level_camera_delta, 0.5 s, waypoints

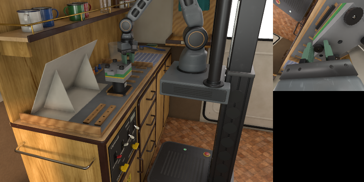R -54 366 1136, -1 100 1, -86 0 -51, 32. Base. Camera 1341, -1 44 90, 100 2 0

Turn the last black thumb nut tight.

R500500500500501500488 B500500500
